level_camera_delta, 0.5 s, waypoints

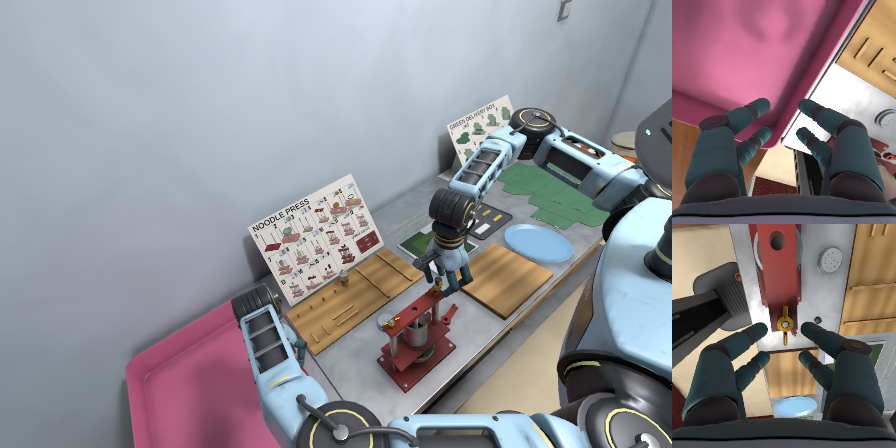R 153 605 508, -3 100 3, -51 -4 86, 33, tips 18 -25 131, 19 25 131, -19 25 131, -19 -25 131. L -226 657 358, 0 100 0, 50 0 87, 28, tips 18 22 131, 19 -22 131, -19 -23 131, -19 23 131. Base. Camera 832, -11 61 79, 98 17 0

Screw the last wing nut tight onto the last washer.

R479497489497498496490t500506500i500495500m500495500r500505500 L499501500500500500501t500500500i500500500m500500500r500500500 B500500500
